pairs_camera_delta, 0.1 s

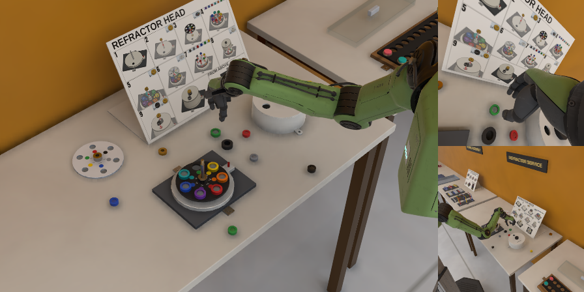R -1 -95 1810, -1 71 70, -34 -67 67, 37, tips 15 21 124, 24 73 125, 6 73 125, -10 40 66. Base. Camera 1286, 1 -71 -70

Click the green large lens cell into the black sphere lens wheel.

position x=-3 y=+2 z=+1 rotation rx=+0.0 ry=+0.3 rz=-0.3 grip=-1 thumb thumb_x=+0 thumb_y=+1 thumb_z=+0 index index_x=+0 index_y=+0 index_z=+0 middle middle_x=+0 middle_y=-1 middle_z=+0 ring ring_x=+0 ring_y=+0 ring_z=+0 | base forward=+4 left=+0 turn_left=+0.8
